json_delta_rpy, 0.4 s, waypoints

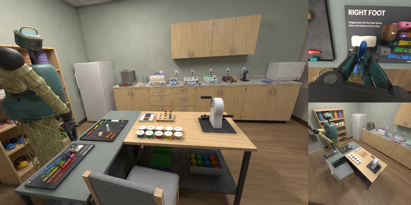R 456 -235 103, 1 0 -100, -28 -96 0, 13. Base. Camera 1313 -1060 712, -16 93 -33, 99 15 -6

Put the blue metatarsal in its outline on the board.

{"arm": {"position": {"x": -13.1, "y": -57.1, "z": 0.0}, "rotation": {"roll": -0.2, "pitch": 0.0, "yaw": -25.0}, "grip": 0.00}, "base": {"forward": 0.1, "left": 0.0, "turn_left": 0.0}}
